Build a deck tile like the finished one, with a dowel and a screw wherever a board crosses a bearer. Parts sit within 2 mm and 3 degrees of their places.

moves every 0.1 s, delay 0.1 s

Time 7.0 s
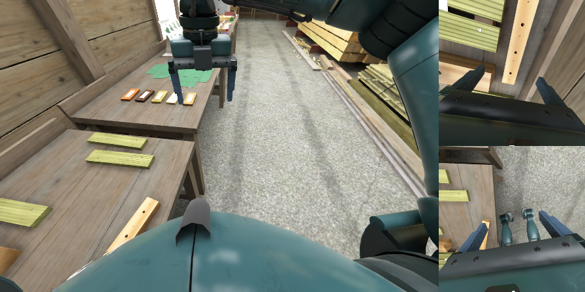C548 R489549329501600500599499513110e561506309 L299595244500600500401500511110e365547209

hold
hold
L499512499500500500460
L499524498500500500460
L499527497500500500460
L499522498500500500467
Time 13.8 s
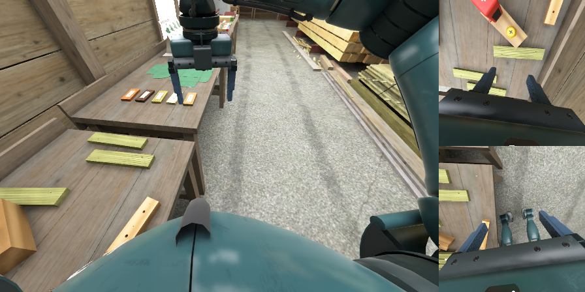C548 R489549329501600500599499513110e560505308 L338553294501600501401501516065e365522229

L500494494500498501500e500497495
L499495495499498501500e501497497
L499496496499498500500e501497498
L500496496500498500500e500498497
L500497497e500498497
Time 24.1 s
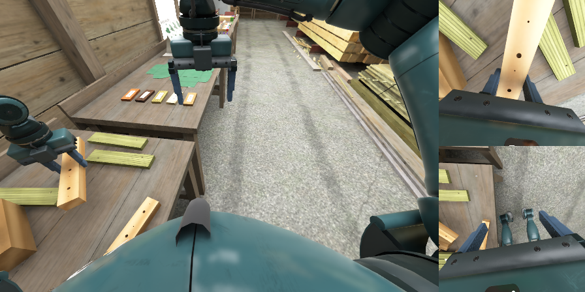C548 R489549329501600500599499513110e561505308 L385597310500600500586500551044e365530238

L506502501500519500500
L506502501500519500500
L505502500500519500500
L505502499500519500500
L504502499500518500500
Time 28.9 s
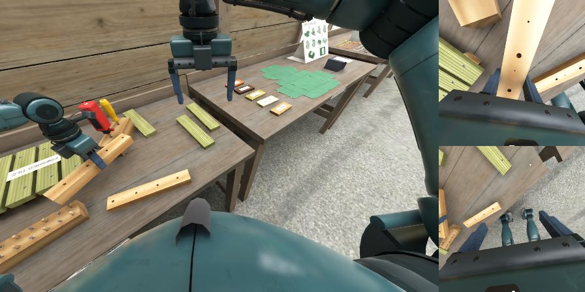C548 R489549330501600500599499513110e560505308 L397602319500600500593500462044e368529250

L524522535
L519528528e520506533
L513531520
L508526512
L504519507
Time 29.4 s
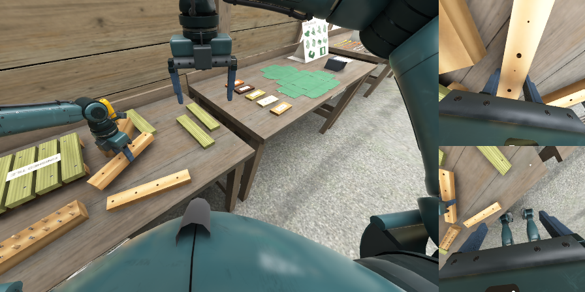C548 R489549329501600500599499513110e560505308 L408615334500600499593499463044e379531270

L502510503
hold
hold
hold
hold
L499505500
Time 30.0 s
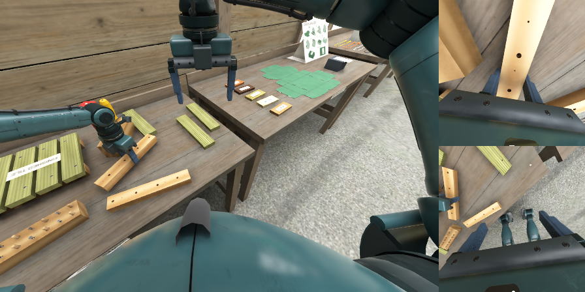C548 R489549329501600500599499513110e560505308 L408619336500600500593500463044e381534273

L499509500
L500510500
L500507500
L500504500
hold
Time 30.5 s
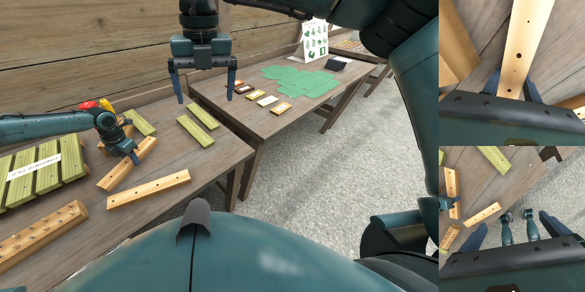C548 R489549330501600500599499513110e560505309 L408622336501600500593499463044e381536274

hold
L500502500500500500521
L500501500
L500500500
L500498500
L500490500
L501480499
L504476494500501500500
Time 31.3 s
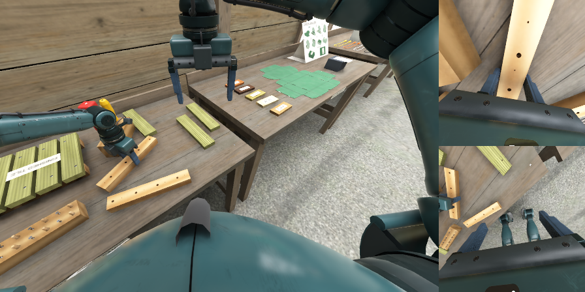C548 R489549330501600500599499513110e560505308 L408619336501600500593500463058e381534272

L509478490500504500500e496487494
L514484486500509500500e497488495
L517490482500514500500
L519494479499517500500
L521494477499518500500
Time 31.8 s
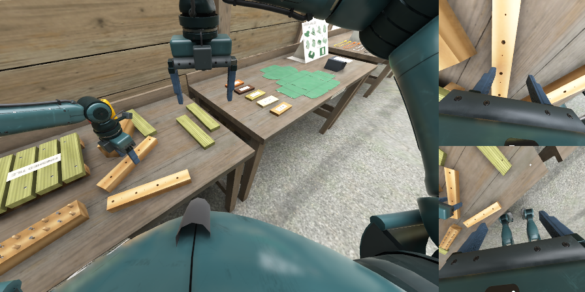C548 R489549329501600500599499513110e560505308 L414611330500600500587500451065e378530269

L523493475500518500500
L523493475500517500500
L523494475500517500500
L522494476500517500500
L520495479499517500500e502493501
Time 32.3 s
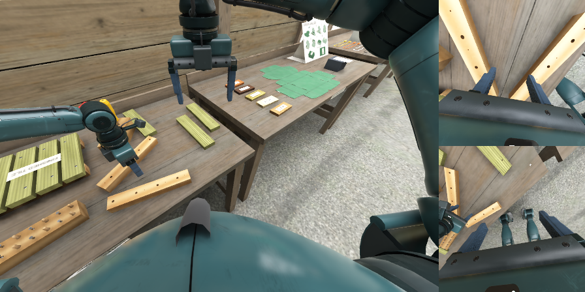C548 R489549329501600500599499513110e560505308 L426607316500600501567500425065e376528266

L517496483499517500500
L514497486500515500500
L512498487500511500500
L511502487
L511504489
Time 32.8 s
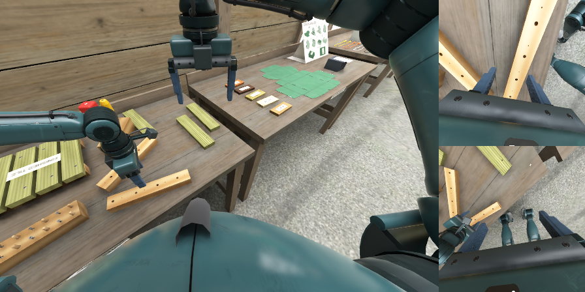C548 R489549330501600500599499513110e560505308 L436605306500600500542501409065e377526266

L506504493500500500500
L502501498
hold
hold
hold
L502509500
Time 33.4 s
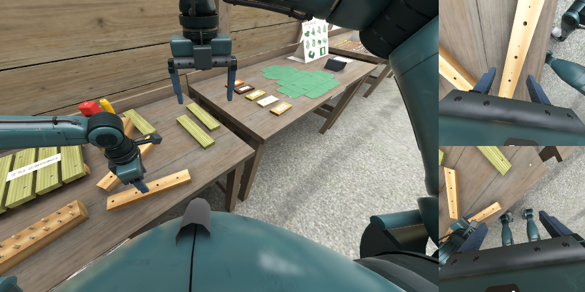C548 R489549329501600500599499513110e560505308 L438606304500600500542500409065e378526267

L504519499500501500500
L504523499
L503522500500500499500
L502520500
L500518500
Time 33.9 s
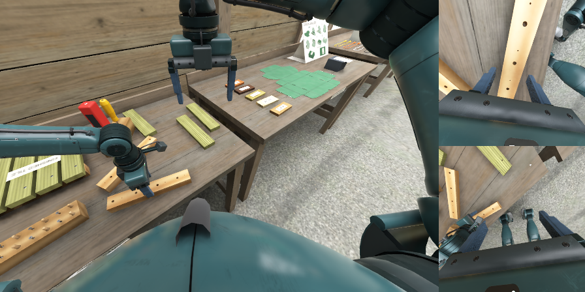C548 R489549329501600500599499513110e560505308 L439616304500600500541500409065e379532270

L500516500e502504504
L500513500
L500508500
hold
L500500500
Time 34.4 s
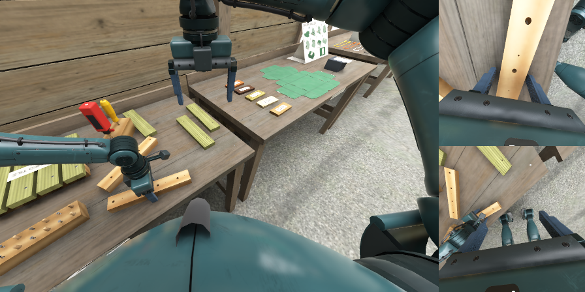C548 R489550329501600500599499513110e560505308 L439623304501600500541500409065e380534272

hold
L500500500500500500464
hold
hold
hold
hold
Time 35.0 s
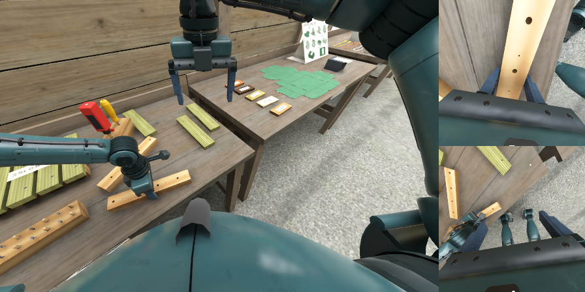C548 R489550330501600500599499513110e561505309 L439623304501600500541500409046e380534272

hold
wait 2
L503491503
L505483507500499500500
L506484509501494500500
L506489508500488500500
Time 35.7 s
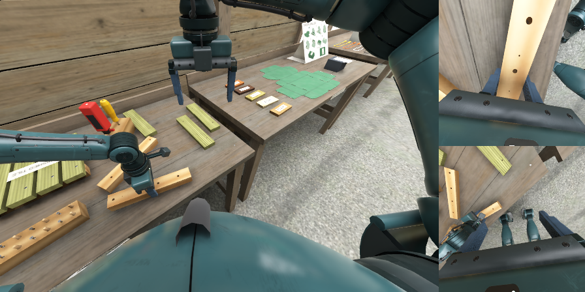C548 R489550329501600500599499513110e561505308 L441620305501600500542500409044e381533272

L505491508500484500500
L506491508500483500500
L507491509500483500500
L507491511500483500500e507494507
L508491511500483500500e509493508
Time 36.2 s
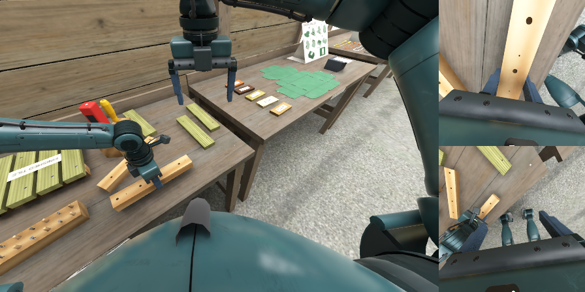C548 R489550329501600500599499513110e561505308 L444615310500600500566500425044e383531275

L508492510500483500500
L507492509500483500500
L506493509500483500500
L505495507500484500500
L504496506500486500500
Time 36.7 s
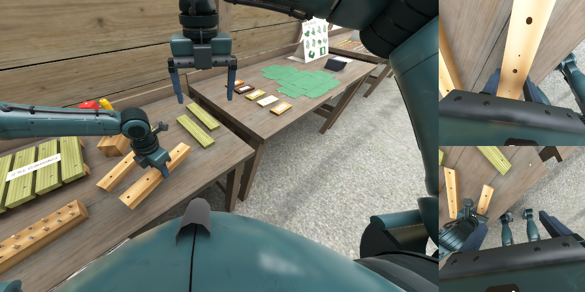C548 R489549330501600500599499513110e560505308 L447610315500600500586500450044e387529279

L505498508500491500500
L507499509500496500500
L505500506
hold
hold
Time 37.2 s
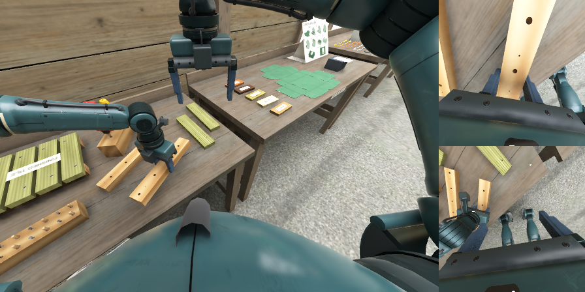C548 R489549329501600500599499513110e560505308 L450609319500600500593500463044e390529282

hold
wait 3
L500509500
L499519500
L499524499e502509503
L500523499e502509503
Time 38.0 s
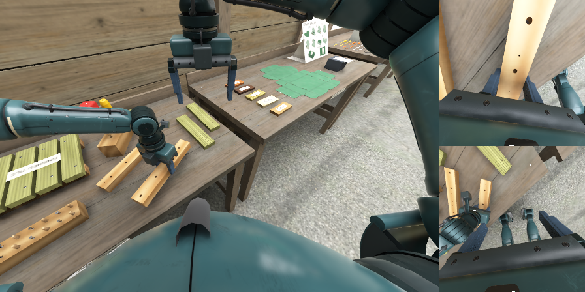C548 R489549329501600500599499513110e560505308 L450613319500600500593500463044e391531282

L500517499e503508503
L500511499e502505502
L499507500
L500506500
hold
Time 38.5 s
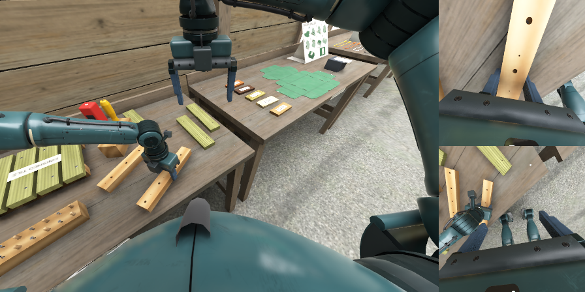C548 R489550329501600500599499513110e561505309 L450624319500600500593500463044e392536284

hold
L500501500500500500521
hold
L500500500
L500497500
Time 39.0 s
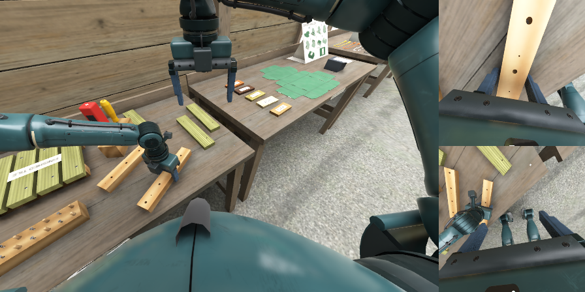C548 R489550329501600500599499513110e561505309 L450624319500600500593500463061e392536284

L500489500
L499480499
L493477496
L486479492500498500500
L478485486500491500500
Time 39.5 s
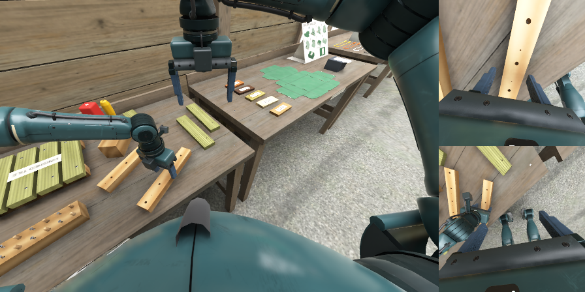C548 R489550330501600500599499513110e561505309 L448616317500600500593500463065e390533282

L471491482500485500500e475493473
L464494478500483500500e471494465
L459494475500483500500e471498459
L457494474499482500500e471500454
L456494473499482500500
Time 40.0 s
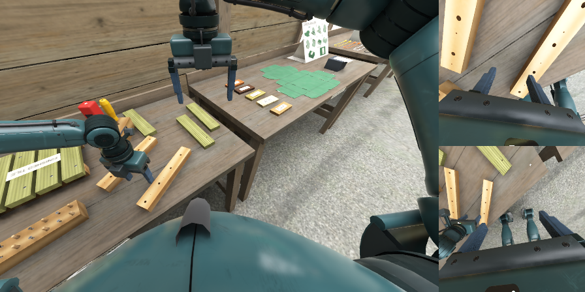C548 R489549330501600500599499513110e560505308 L430610306501600501600499490065e376528265

L456494473500482501500
L456494473500483501500
L457494473499483500500
L458494473499482500500
L463495476499482500500
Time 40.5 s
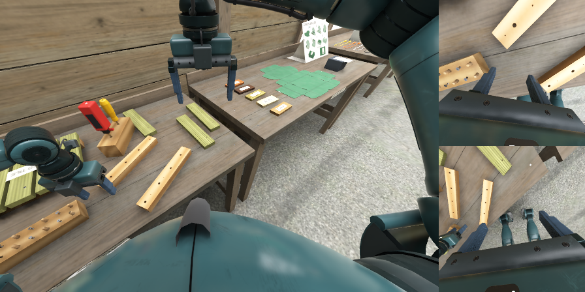C548 R489549330501600500599499513110e560505308 L404606290501600500596499527065e364535229

L469496481500483501500
L475498486500487501500
L479500488499491500500
L483503489
L486505491500499501500
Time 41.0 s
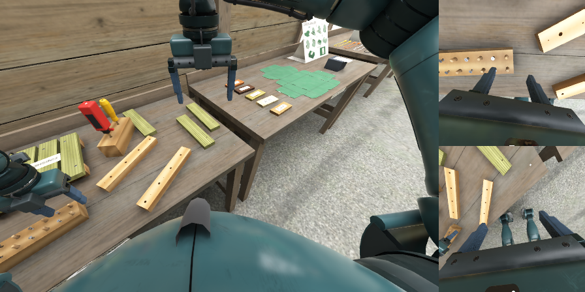C548 R489549330501600500599499513110e560505308 L391605282501600500588500547065e364541213

L492504495
L498501499500500500500
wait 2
L500500500
L500500500500500500460
L500500500500500500460
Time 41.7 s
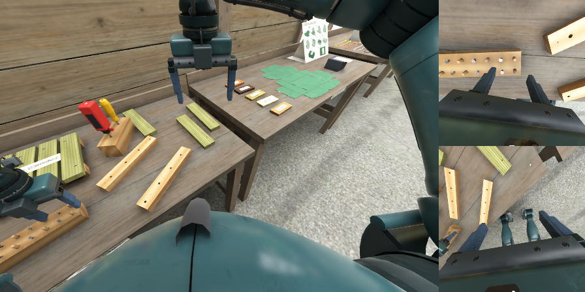C548 R489549330501600500599499513110e560505308 L389606281500600500588500547065e364541211

L500500500500500500460
L500500500500500500464
hold
hold
hold
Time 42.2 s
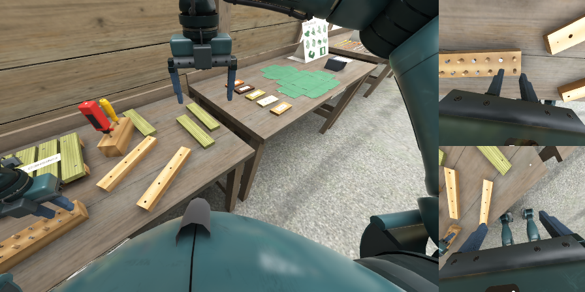C548 R489549329501600500599499513110e560505308 L389606281500600500588500547029e364541211

hold
hold
hold
L503506501
L506512502501500500500
L505514502
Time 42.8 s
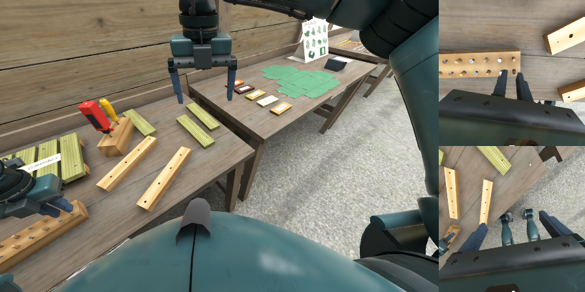C548 R489549330501600500599499513110e560505308 L389608281500600500588500547020e364541211

L502513501
L500508500
hold
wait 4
L500500501
hold
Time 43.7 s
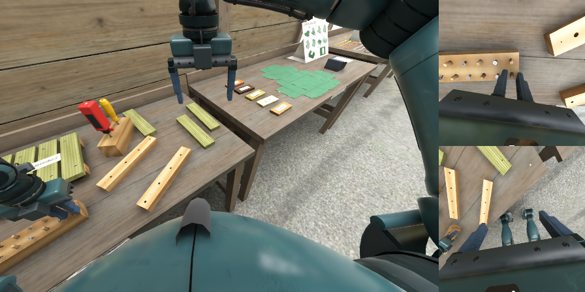C548 R489549330501600500599499513110e560505308 L390612281500600501588499547020e364541213

hold
hold
L500499500500500500480
hold
L500500500
hold
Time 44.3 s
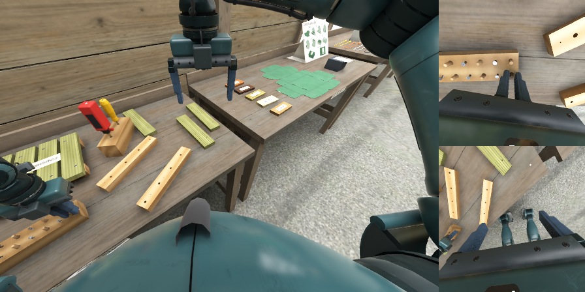C548 R489549330501600500599499513110e560505308 L390612282500600501588499547008e364541213

hold
hold
hold
hold
hold
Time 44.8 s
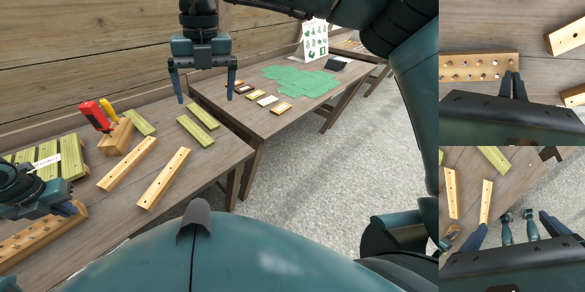C548 R489549330501600500599499513110e560505308 L390612282500600501588499547006e364541213

hold
L499501500
hold
hold
hold
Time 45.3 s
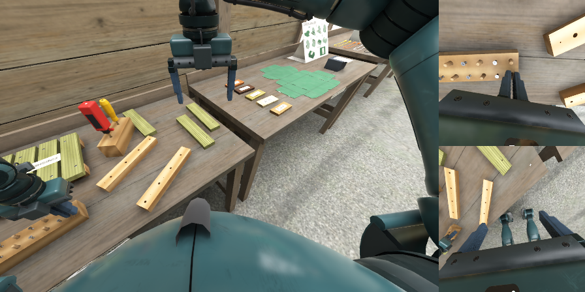C548 R489549330501600500599499513110e560505308 L390612282500600501588499547006e364541213

L500491499
L502482500
L514483503500498500500
L527489506499496500500
L538494508499495500500
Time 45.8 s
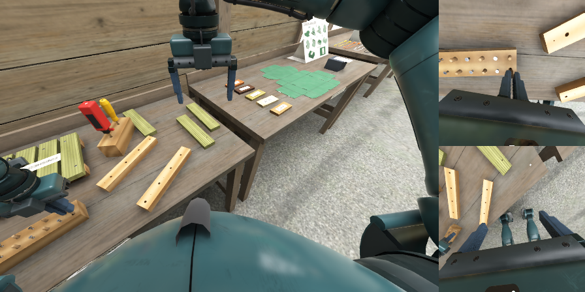C548 R489549330501600500599499513110e560505308 L393607282500600501588499548006e364540213

L545498510500493500500
L548501510500492500500e502484546
L549502510500492500500e506482553
L549501511501492500500
L547502510500492499500
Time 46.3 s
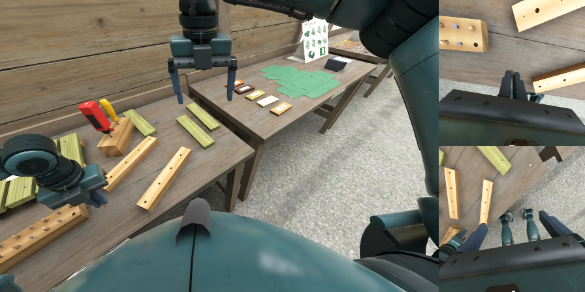C548 R489549329501600500599499513110e560505308 L419606287499600500580501560006e366532242

L541502508500492499500
L534503507500493499500
L525506505e515498529
L517508504e512498521
L508505502
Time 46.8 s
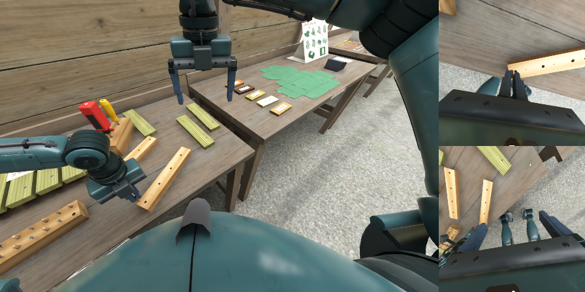C548 R489549330501600500599499513110e560505308 L437608291500600499573500568006e373530260

hold
L500500500
hold
hold
hold
hold
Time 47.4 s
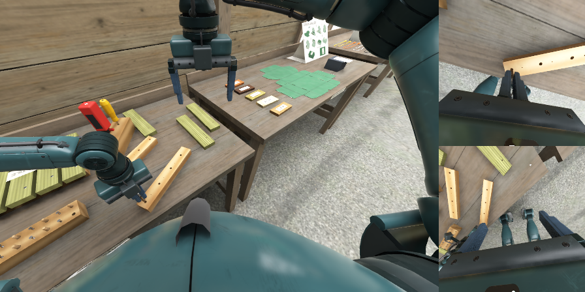C548 R489549329501600500599499513110e560505308 L439609291500600500573500568006e374530262

L500503500
L500506500
L500507500
L500508500501500500500
L499512500
L498513499
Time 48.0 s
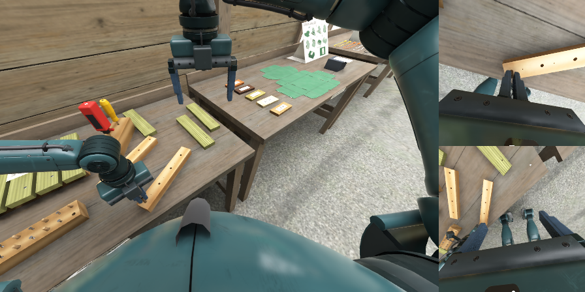C548 R489549329501600500599499513110e560505308 L439612291500600500573500568006e374531263

L498511500
hold
hold
L499504500499499500510
L500501500499499500508
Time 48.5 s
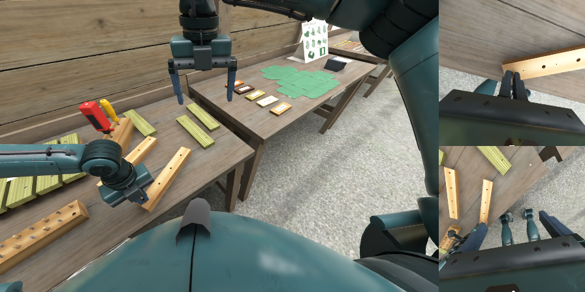C548 R489549330501600500599499513110e560505309 L439614292501600501573499568006e374532263

L501493501500500500500
L501486500
L500490500
hold
hold
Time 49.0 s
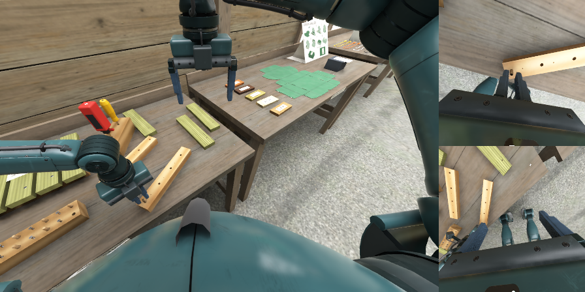C548 R489549330501600500599499513110e560505308 L439611292501600500573499568014e374531262

hold
hold
hold
L500500500500500500486
hold
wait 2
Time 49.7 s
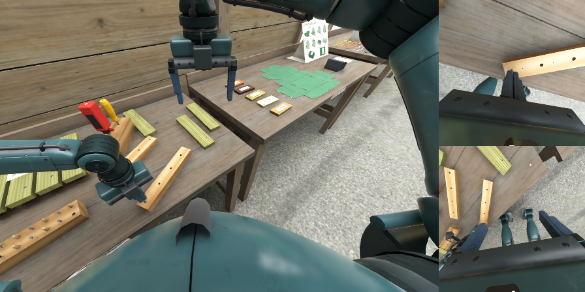C548 R489549329501600500599499513110e560505308 L439611292501600500573499568000e374531262

L500504500
L500511500
L500517500
L500523500
L500523500
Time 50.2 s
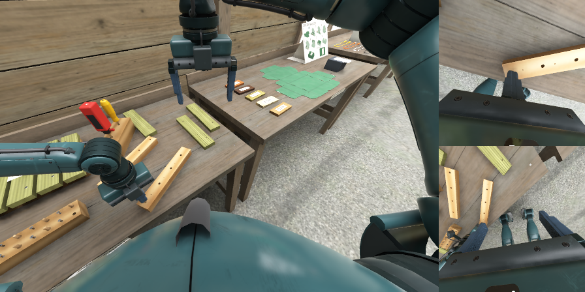C547 R489549330501600501599499513110e560505309 L439613292500600501573499568000e374532263

L500519500499500500500
L500513500
L500506500e501498502
L500502500e501497501
hold
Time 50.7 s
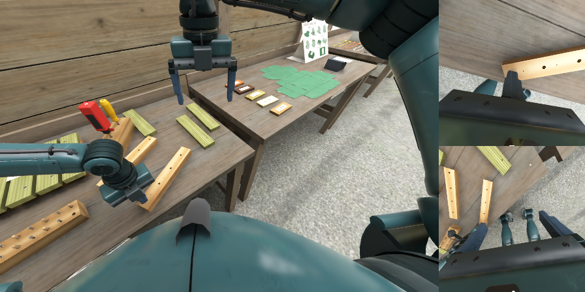C548 R489549330501600500599499513110e560505309 L439614292500600500573500568000e375532264

L500501500
hold
hold
L494495500500500500520
L487489499
L475488498
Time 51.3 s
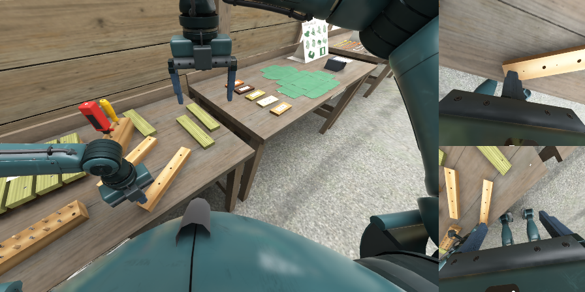C548 R489549329501600500599499513110e560505308 L438613291500600500573500568003e374532262

L465491497
L457493496
L452494495
L450495495
L450495496
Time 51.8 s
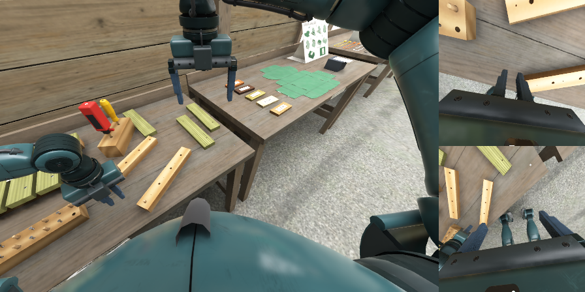C548 R489549329501600500599499513110e560505308 L419608290500600500573499568020e365533241

L451494496
L453494496
L459496496
L466499497
L475503498
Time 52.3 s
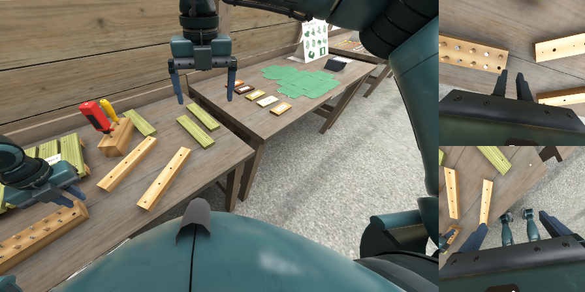C548 R489549330501600500599499513110e561505309 L393606288500600501573499568020e363538220

L483506499
L491504499
hold
hold
hold
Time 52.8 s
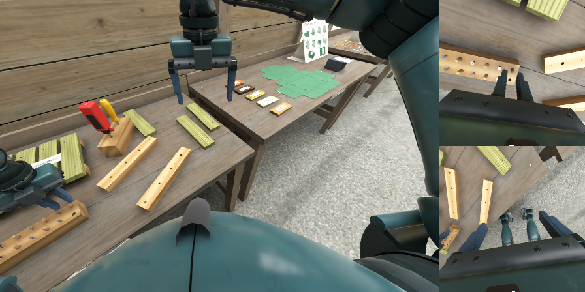C548 R489549330501600500599499513110e560505308 L385607287500600500573500568020e364539216

hold
hold
L500506501
L500513501
L500514500
L500512500
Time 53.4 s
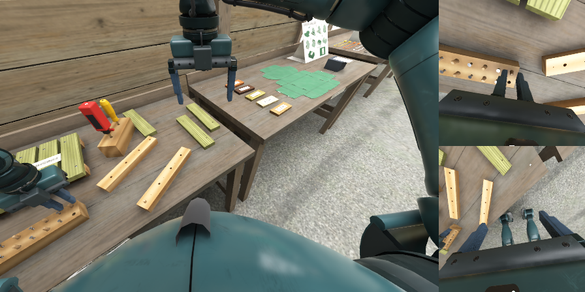C548 R489549329501600500599499513110e560505308 L385611287500600500573500568020e364539217

L500507500
hold
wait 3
L500500500500500500480
hold
hold
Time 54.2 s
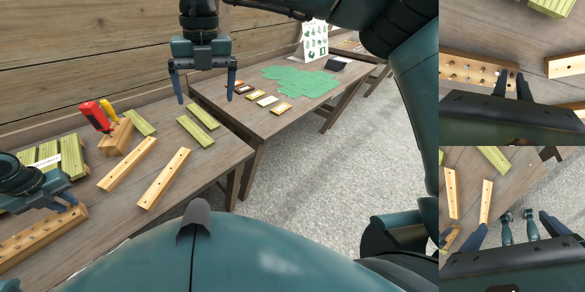C548 R489549329501600500599499513110e560505308 L385613287500600500573500568015e364539217

hold
hold
hold
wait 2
L500489500
L503480501
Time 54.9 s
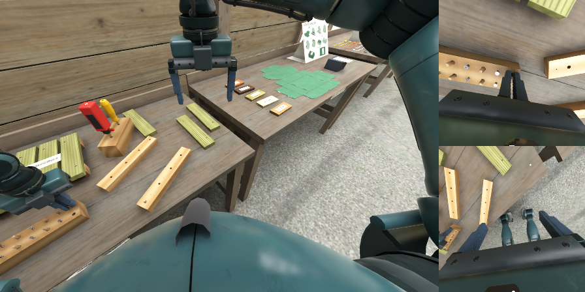C548 R489549329501600500599499513110e560505308 L385613287500600500573500568006e364539217

L515482505
L529489510
L540495515
Re499500500 L546499517e502485542
L549501517
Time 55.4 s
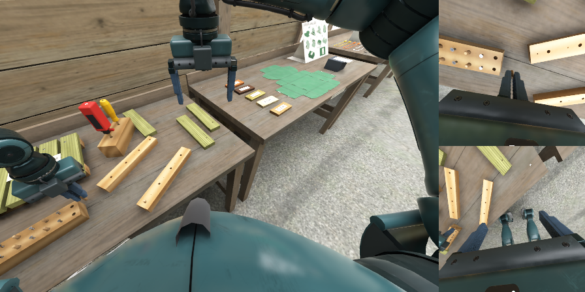C548 R489549330501600500599499513110e560505308 L399606292500600500573500568006e363537225

L549500517
L550501517
L550501517e518489551
L550501517e523490551
L548501517e525492547
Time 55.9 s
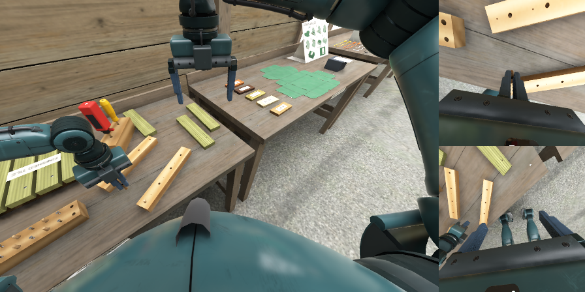C548 R489549329501600500599499513110e560505308 L426606301499600500573501568006e369529253

L541502514
L534503511
L525505509
L517507506
L509505503
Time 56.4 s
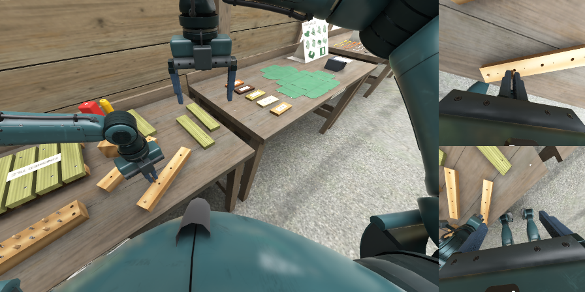C548 R489549329501600500599499513110e560505308 L445608307500600500573500568006e383528274

hold
hold
hold
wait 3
L499504500
L498508500
